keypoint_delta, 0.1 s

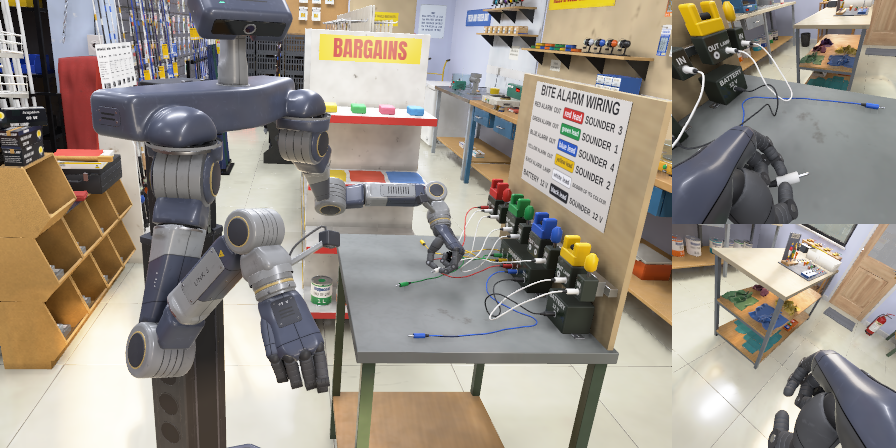R -5 478 669, 25 97 8, 32 0 -95, 8, tips 17 30 106, 18 63 108, 7 44 74, -10 40 66, -21 39 60. L 306 612 1370, -35 87 -35, -73 -2 68, 0, tips 17 -35 106, 19 -56 108, 6 -44 64, -10 -43 57, -22 -42 52. Base. Camera 661, 2 33 94, 100 -5 0

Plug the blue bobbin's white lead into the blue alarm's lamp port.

R500500500499500504501500496t500500500i500500500m500500500r500500500l501500499 L509490504515500485511500495t501491496i501509495m500499500r500500500l500500499 B500500500
